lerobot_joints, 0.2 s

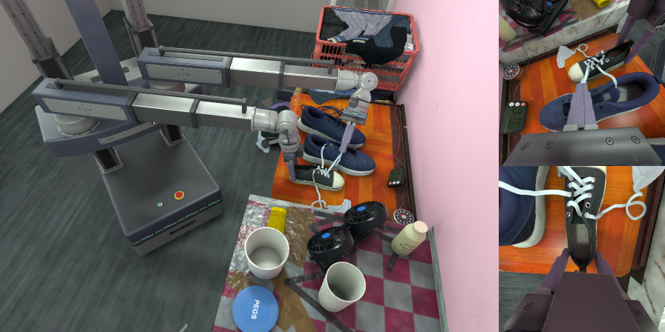R joints -49 176 155 -1 -78 5, 570 414 33, 15 14 -98, 69 -72 0, 49. L joints 50 164 162 45 -101 72, 616 585 99, 41 -59 -70, -87 -49 -9, 0. Torso joints 356. Camera 1034 -57 912, -52 31 -80, 53 85 -1
{"right_j1.pos": -48.6, "right_j2.pos": 176.5, "right_j3.pos": 154.7, "right_j4.pos": -1.1, "right_j5.pos": -77.9, "right_j6.pos": 4.9, "right_grip.pos": 61, "left_j1.pos": 49.7, "left_j2.pos": 163.6, "left_j3.pos": 161.7, "left_j4.pos": 44.6, "left_j5.pos": -100.7, "left_j6.pos": 71.9, "left_grip.pos": 0, "t1.pos": 356.5}

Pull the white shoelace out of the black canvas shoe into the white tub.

{"right_j1.pos": -48.6, "right_j2.pos": 176.8, "right_j3.pos": 154.9, "right_j4.pos": -1.0, "right_j5.pos": -78.0, "right_j6.pos": 5.0, "right_grip.pos": 49, "left_j1.pos": 51.9, "left_j2.pos": 156.1, "left_j3.pos": 154.1, "left_j4.pos": 46.6, "left_j5.pos": -96.0, "left_j6.pos": 69.4, "left_grip.pos": 0, "t1.pos": 356.3}
